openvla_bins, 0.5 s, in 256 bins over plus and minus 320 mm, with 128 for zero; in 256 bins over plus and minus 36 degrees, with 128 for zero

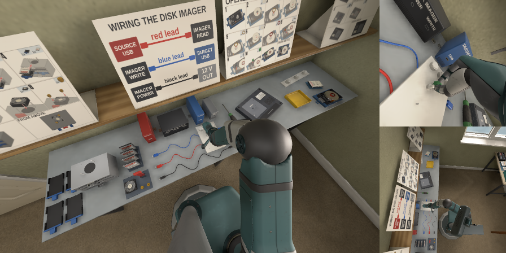R 125 32 855, 22 29 93, -39 -85 36, 2, tips 15 34 124, 16 57 125, 7 44 69. Base. Head 68 62. Camera 801, 0 -47 -88

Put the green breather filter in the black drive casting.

128 128 129 123 121 157 0 128 128 128 128 128 128 128 128 128 128 128 128 128 128
